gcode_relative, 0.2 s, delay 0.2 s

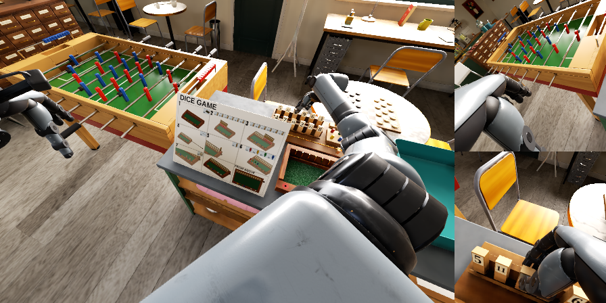R 466 -724 61, 17 43 -89, 50 -82 -30, 12, tips 17 32 124, 25 61 125, 6 60 125, -13 40 66. L 516 123 354, 0 0 -100, -100 0 0, 96, tips 17 13 122, 29 -106 123, 6 -107 125, -18 -107 121. Base. Head -34 54. Camera 111 -41 625, 49 -33 -81, -56 -83 0

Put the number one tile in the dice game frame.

T1 G91 G1 X0.0 Y0.0 Z0.0 A0.0 B0.0 C0.0 S0.0
T1 M100 (thumb) 1.8 12.9 -5.0
T1 M100 (index) -0.2 -5.8 -2.0
T1 M100 (middle) 0.0 -4.5 -3.6
T1 M100 (ring) 0.0 0.1 -3.0
